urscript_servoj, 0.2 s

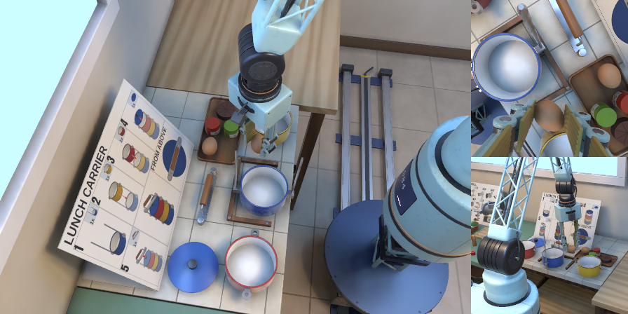R joints -1 29 133 -11 20 -40, 560 -9 955, -3 -6 -100, 78 -63 1, 48. Torso joints 156. Camera 542 559 1836, 7 -50 -86, -99 -15 1
servoj([-0.0212, 0.5114, 2.3274, -0.1833, 0.3410, -0.6942])
rq_move(185)
set_torso([0.156])

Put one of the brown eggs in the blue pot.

servoj([-0.0842, 0.5112, 2.3503, -0.2938, 0.3616, -0.6841])
rq_move(191)
